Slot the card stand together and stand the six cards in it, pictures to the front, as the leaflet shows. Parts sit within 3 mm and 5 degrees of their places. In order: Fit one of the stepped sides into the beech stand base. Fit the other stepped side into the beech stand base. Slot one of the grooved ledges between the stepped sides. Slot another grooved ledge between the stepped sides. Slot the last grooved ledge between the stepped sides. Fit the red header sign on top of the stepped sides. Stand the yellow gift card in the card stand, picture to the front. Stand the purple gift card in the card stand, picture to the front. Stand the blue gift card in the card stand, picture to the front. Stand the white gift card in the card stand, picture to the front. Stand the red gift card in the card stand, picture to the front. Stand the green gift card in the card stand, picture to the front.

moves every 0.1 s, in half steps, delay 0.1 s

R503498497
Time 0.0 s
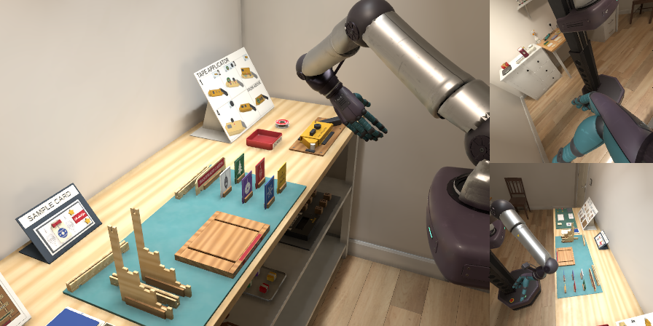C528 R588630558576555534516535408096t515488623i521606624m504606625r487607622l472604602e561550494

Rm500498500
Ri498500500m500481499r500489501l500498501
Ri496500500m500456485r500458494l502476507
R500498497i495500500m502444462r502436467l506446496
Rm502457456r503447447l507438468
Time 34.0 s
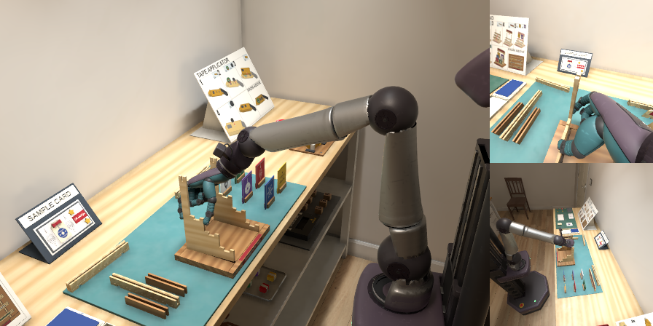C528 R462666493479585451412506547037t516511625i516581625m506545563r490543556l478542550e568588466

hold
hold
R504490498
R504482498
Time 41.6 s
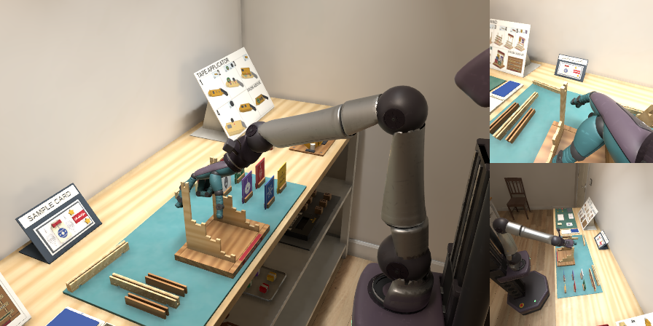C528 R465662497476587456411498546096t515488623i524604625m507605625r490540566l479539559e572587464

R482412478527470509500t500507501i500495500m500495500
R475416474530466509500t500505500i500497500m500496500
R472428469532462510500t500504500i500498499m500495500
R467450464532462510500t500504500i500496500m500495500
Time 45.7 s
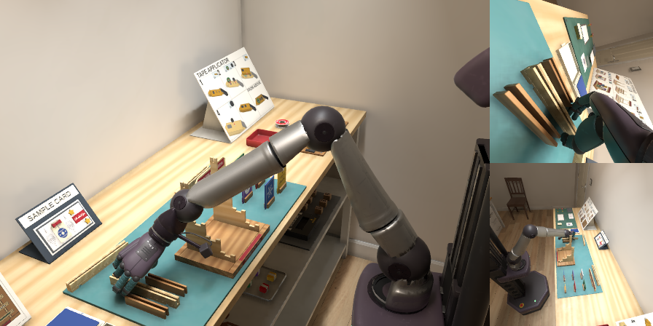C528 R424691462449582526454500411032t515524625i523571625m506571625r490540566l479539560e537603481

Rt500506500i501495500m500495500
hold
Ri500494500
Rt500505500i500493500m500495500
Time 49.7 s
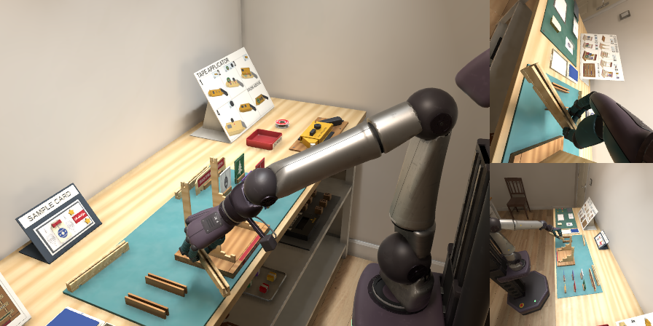C528 R470667460480585549409503458011t515534624i523561625m506561625r490543556l478542551e585586458

R555510567506550517500
R551512572504550517500
R550514573504548517500
R548514575504548517500t500509497i500495498m500496498
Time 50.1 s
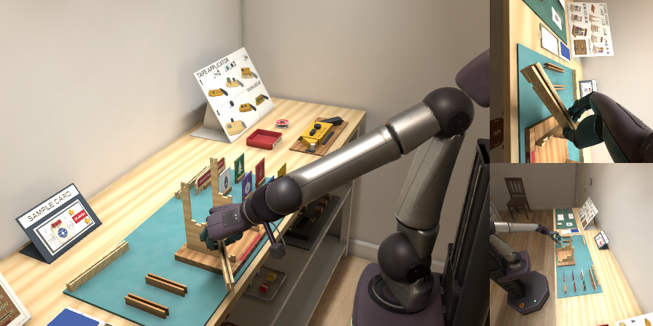C528 R480669470487582556401496484011t515534624i523561625m506561625r490543556l478542551e593587459

R547514576505548518500
R547514579505550518500
R546514586503550517500i499496499
R542512596502550513500
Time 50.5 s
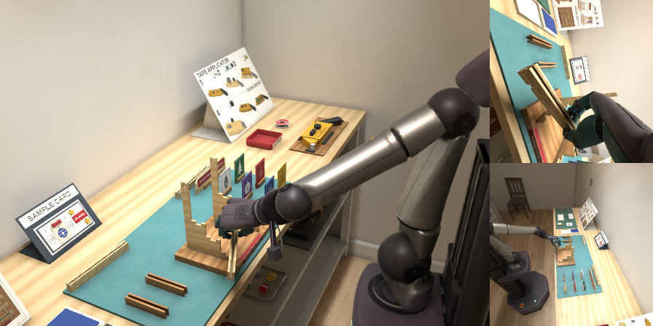C528 R488671482495580560402486511012t515534624i524560625m507561625r490543556l478542551e595587459

R537514608500550511500
R530516609500546508500
R520528587500536506500
R509538558500522503500
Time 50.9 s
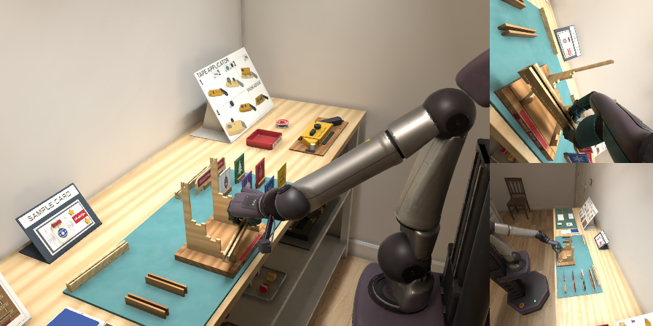C528 R494673498506580560409479537012t515534624i524561625m507561625r490543556l478542551e591587458

R504536528t501510497i499494498m499495499
R502526513t501509498i499495499
R502512504m500496499
hold
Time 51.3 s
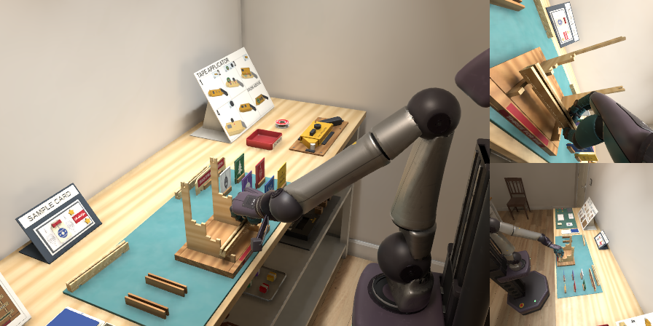C528 R496679505511580559413478545012t515534624i523561625m506561625r490543556l478542551e585586457

hold
hold
R500500500
hold
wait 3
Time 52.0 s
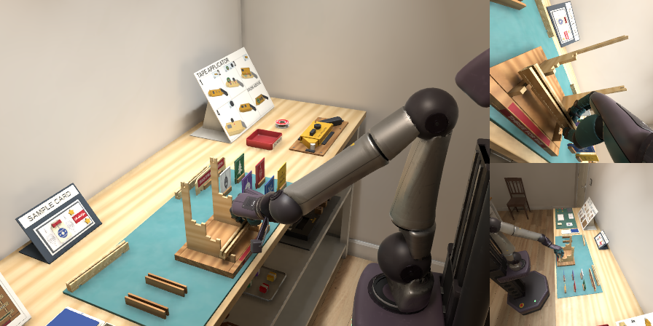C528 R496679506511580559413478545012t515534625i523561626m507561625r490543556l478542551e584586457

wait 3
R501500501
hold
hold
R500500500499500501500
R500502500496498504500
R500502500493498507500
R501504501492496509500
R500504503493498507500
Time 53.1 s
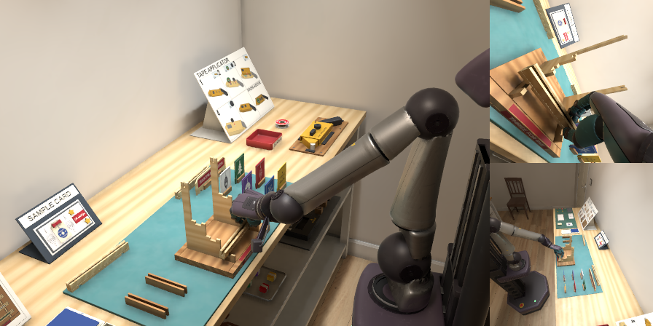C528 R495680505509581558414477545012t515534625i523561626m507561625r490543556l478542551e584586457

R500506503495498506500
R500508503
R501510501
R503512500
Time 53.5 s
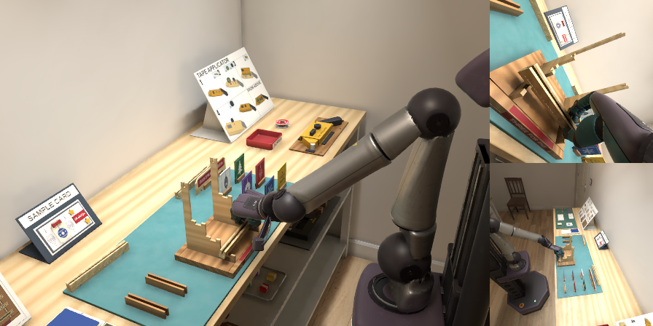C528 R495681506505583556414476544012t515534625i523561626m507561625r490543556l478542551e585586457

R504510498
R507508498
R507506498499500499500
R507504498497500494500
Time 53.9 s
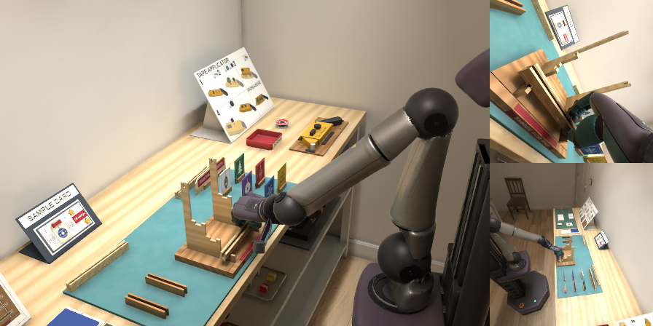C528 R495683505505583555414476545012t515534625i523561626m507561625r490543556l478542551e584586457

R504502498495500490500
R501502501492500485500
R497504503489500479500
R496506504488500475500t500509497i499494497m499495498
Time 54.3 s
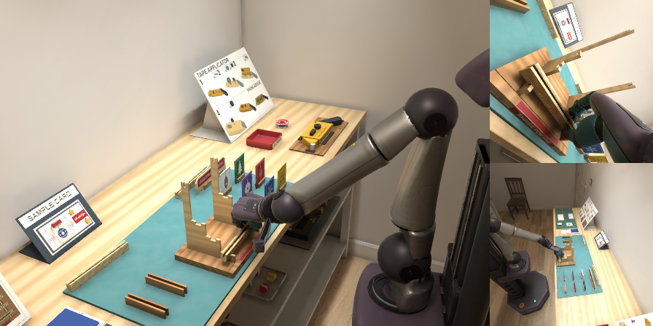C528 R496683505510584553413482545012t515534625i523561626m507561626r490543556l478542551e584586457

R493506505486500474500t500510497i499493497m499494498
R494506503488500478500t500509497m499495498
R496506502t500508497i500494498
R499504501
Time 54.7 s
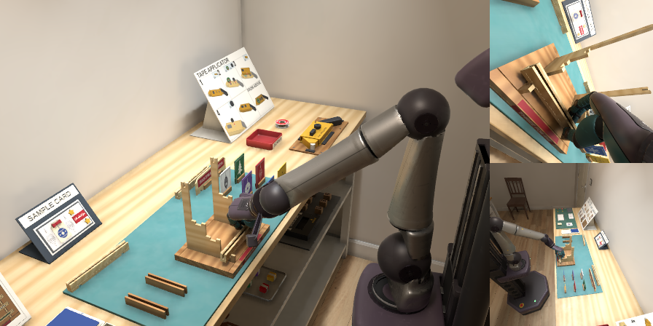C528 R495684506522585547411497546012t515534624i523561625m506561625r490543556l478542551e580586458

Rm500496499
R501502501
hold
hold
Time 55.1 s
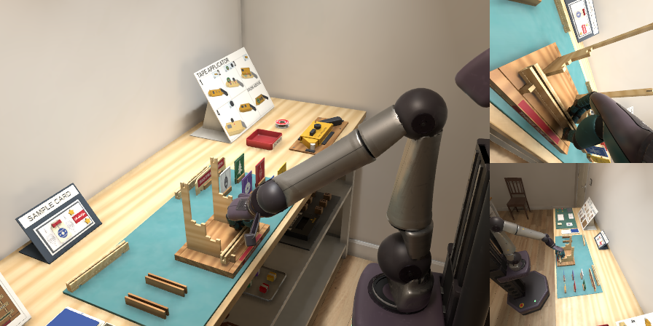C528 R495685506523585547411499546012t515533624i524560625m506561625r490543556l478542551e579587458

hold
Rt501509498i499496499
Rt501504499i499498499m500498499
Rt500499500i500501500m500501500
Rt500498500i500502500m500503500
Rt500496500i501504500m500505500
Rt500495500i500506500m500505500r500498502l500499502
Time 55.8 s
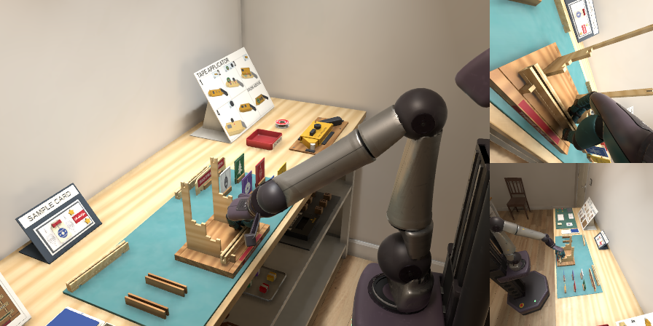C528 R495685506523585547411499546015t515532624i524562625m506562625r490543556l478542551e579587458

Ri500504500r500499503l500499503
Rr500498507l501498506
Rl501498505
Rl500499503
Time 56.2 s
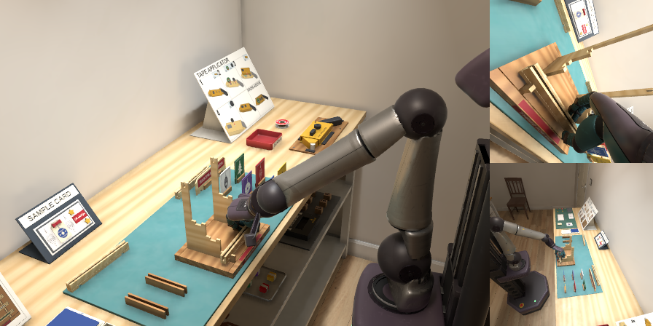C528 R495685506523585547411499546024t515527624i524566625m506567625r490541561l478540555e579587458

Rr500500502l500500502
Rr500500502
Rr500500502l501500502
Rr500500502
Rr500500502l500500502
R503494500l500500501
R506474497
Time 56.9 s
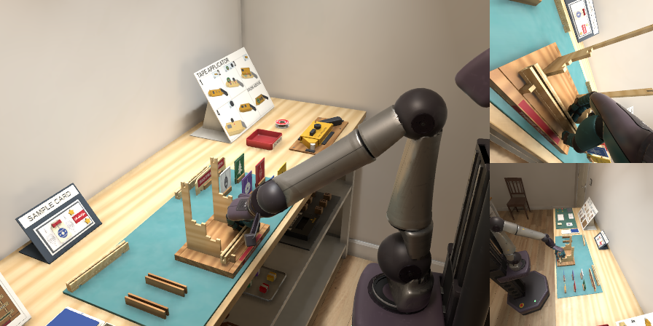C528 R495685506523585547411499546024t515527624i524566625m506567625r490540566l479539559e579587458

R509452487t500499500i500501501m500501500
R520438458499500501500
R524436427499502501500t500498500i500502500m500502500
R521444397496504502500m500501500
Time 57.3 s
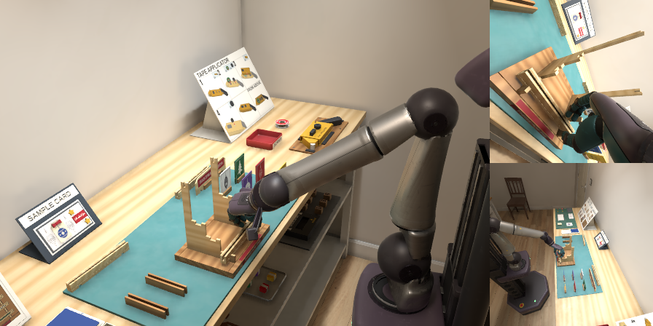C528 R497678502522586546411498546026t514526624i524568626m506568625r490540566l478539560e584586457

R503454385m500501500
R462466397494506500500
R419478420t501499500i500501500m500501500
R383488444496506499500
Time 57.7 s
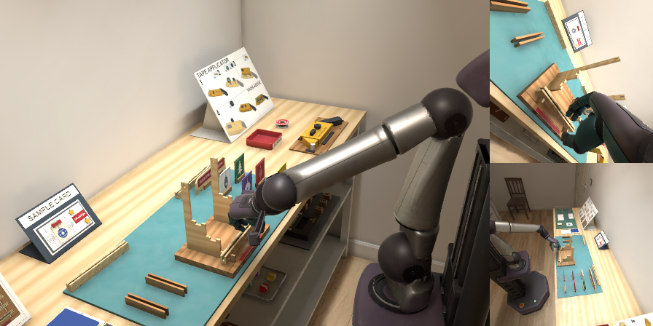C528 R496671485523587544412498548028t514525624i524569625m506569626r490540566l478539560e590587458

R365496460497504500500m500501500
R360502469496504502500t500499500e362516481
R360506477496504502500i500501500m500501500
R359508487
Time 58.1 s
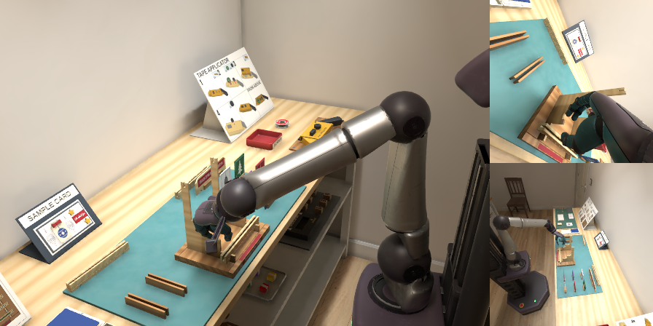C528 R475670478524588542414500550030t515524624i524569625m506570626r490540566l478539560e571587456

R358510500497502503500
R359512511
R361514521497502503500
R361514527
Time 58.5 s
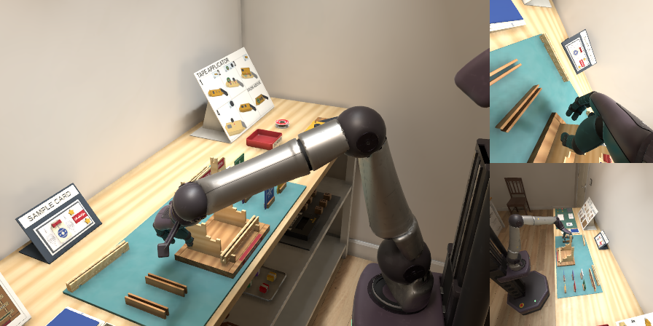C528 R452672478525588540414500552031t515524624i524570625m506570626r490540566l478539560e550593454

R361514530
R361514532500502503500
R363514531
R367514532500502503500
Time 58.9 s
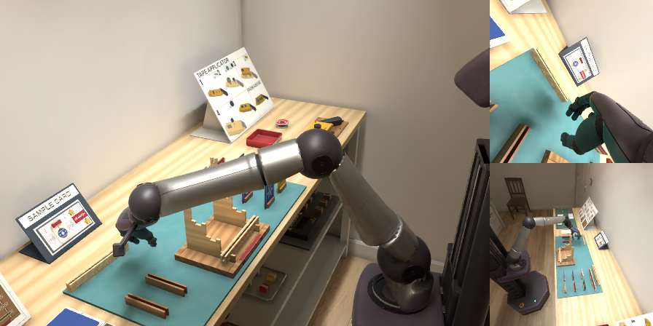C528 R429675482525589539415501553031t515524624i524570625m506570626r490540566l478539560e530604454

R375514529
R398512525
R423508519499500501500
R454502512
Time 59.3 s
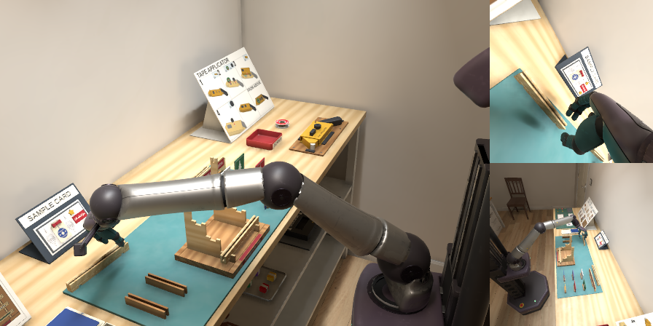C528 R410677486525589539415501553031t515524624i524570625m506570626r490540566l478539560e512623456

R476500508
hold
hold
R501498501
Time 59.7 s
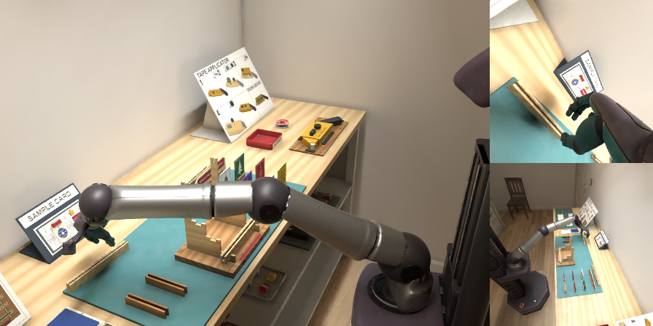C528 R405678487525589538415501553031t515524624i524570625m506570626r490540566l478539560e506632457

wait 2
R504522504499502501500
R506546508
R508562512500504500500
R506562511
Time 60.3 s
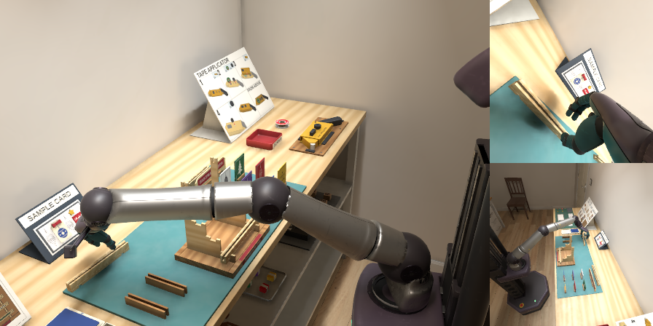C528 R405682488525589538416500554031t515524624i524570625m506570626r490540566l478539560e506632457

R506550508501502501500
R504540504
R504524504
hold
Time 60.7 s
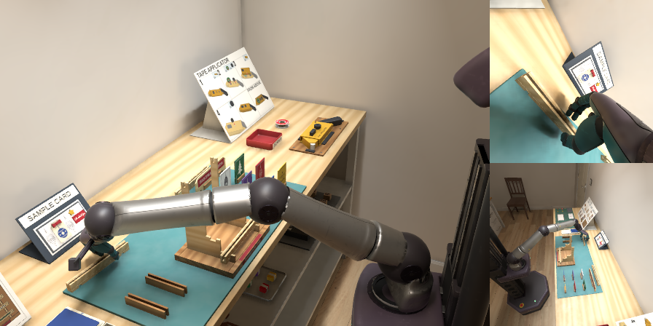C528 R406690489525589538416500555031t515524624i524570625m506570626r490540566l478539560e506632457

hold
Rt500505500i500495500m500494500
hold
Rt500505500
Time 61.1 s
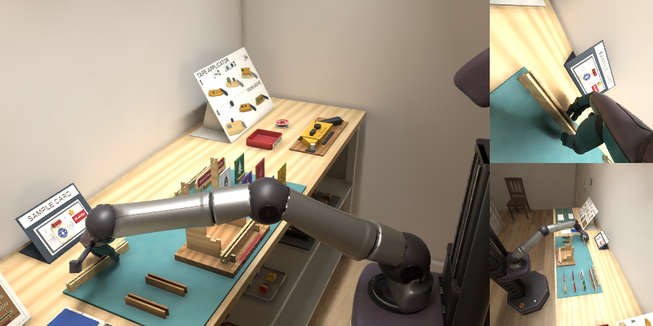C528 R406691489525589538416500555027t515526624i524568625m506568626r490540566l478539560e506632457

Rt500504500i500495500m500494500
Rt500504500i500495500m500494500
Rt500504500m500494500
Rt500504500i500495500m500494500
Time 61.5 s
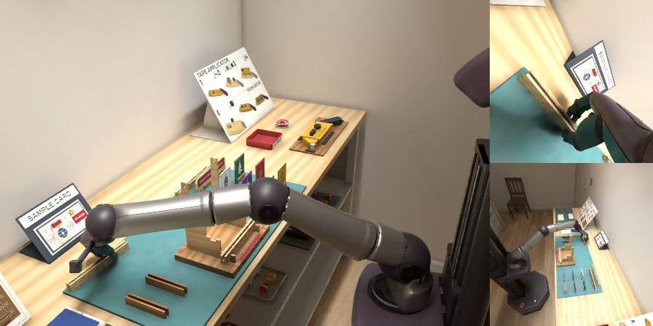C528 R406691489525589538416500555015t515531624i524562625m506561626r490540566l478539560e506632457

Rt500499500i500495500m500499499
R503498500i500495500
Rt500505499i499499500m500496499
Rt501511497i499498499m500494498r500500498l500500499
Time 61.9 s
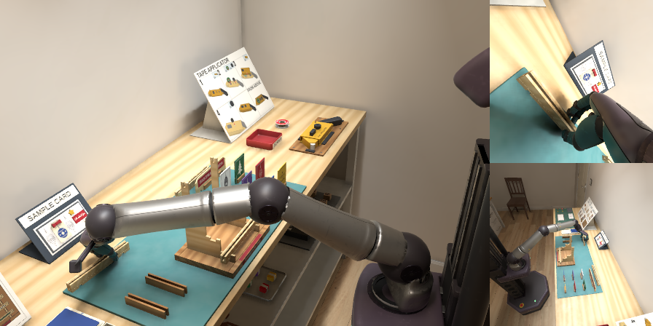C528 R406691489525589538416500555014t515529625i524558626m506559625r490540566l478539560e506632457

Rt501516496i499497498m500492498r500500497l501500497
Rt501516496i499495498m499492497
Rt501515496r500500497l501501497
Rm499492496r500500497l501501497
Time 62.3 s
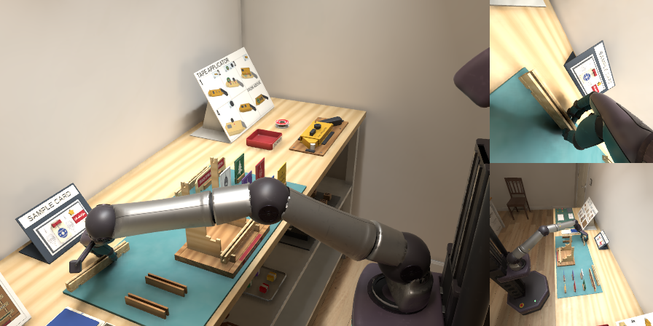C528 R406691489525589538416500555011t515532625i524559625m506558626r490540563l479539557e506632457

Ri499494498
Rr500500497l500500498
Rl500500498
hold
Rr500501497l500501498
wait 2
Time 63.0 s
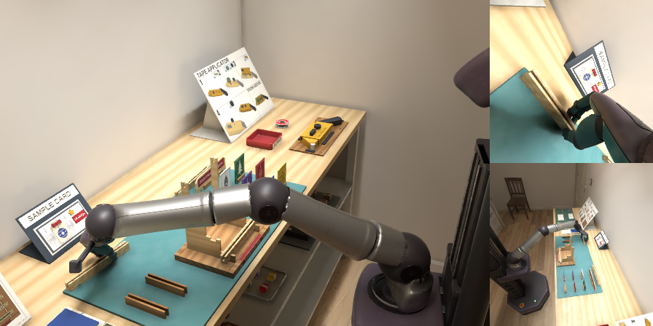C528 R406691489525589538416500555011t515532625i524559625m506558626r490540559l479540553e506632457

R501476501
R504456501r499501499l500501499
R515434498
R534428493500500503500
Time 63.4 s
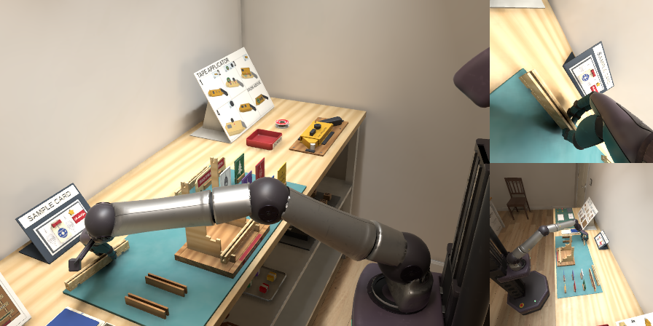C528 R406689489525589538416500555011t515532625i524559625m506558626r490541557l479541552e506632457

R562430483503498506500e565406495
R591440475505496510500
R615446467505496510500
R627448462503496508500
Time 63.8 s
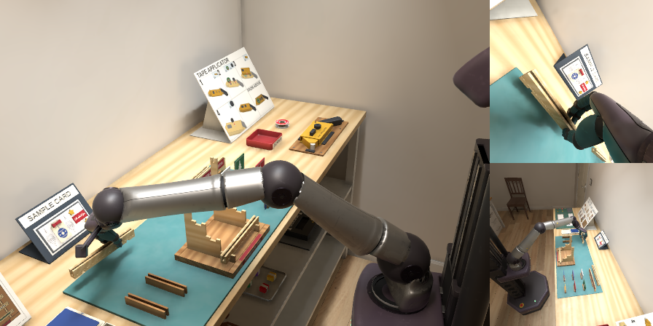C528 R413678487522589540416497554011t515532625i524559625m506558626r490542556l478542551e515619456

R629446461503498506500
R627444460
R626440461
R627440462500500500500
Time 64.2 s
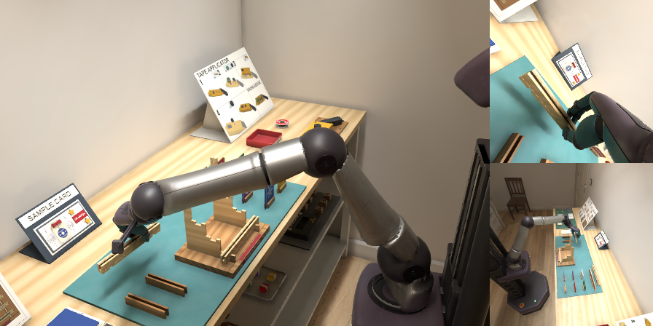C528 R432670480517589542415492552011t515532625i524559625m506558626r490542556l478542551e534601452

R629444472501498501500
R634454488503498503500
R632472516505496507500
R628490544506494511500
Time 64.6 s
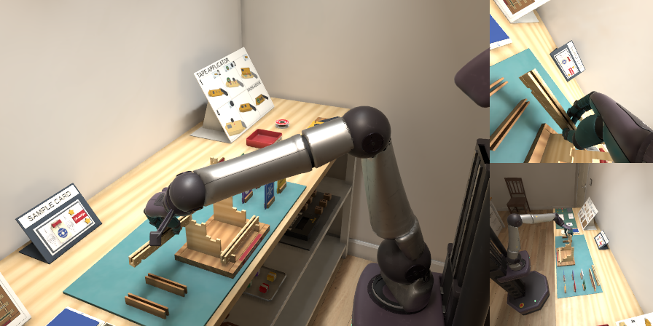C528 R452661476516589543415490551011t515532625i524559625m506558626r490542556l478542551e554591452

R618506573508494512500
R608516592508494512500
R596520605506494511500
R585522611506496508500
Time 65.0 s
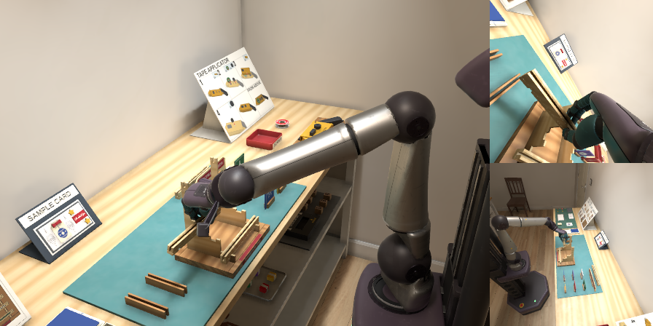C528 R471660485508588547414483548011t515532625i524559625m506558626r490542556l478542551e575587456

R572524613505498507500t500514496i499495498m500491496r500501499
R561528608
R541536582
R522542553
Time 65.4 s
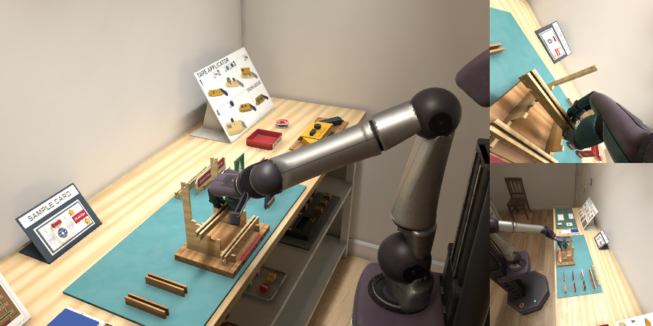C528 R483664502504587549414478546011t515532625i524559625m507558626r490543556l478542551e586586458

R508538524500498500500
R502526510
hold
hold
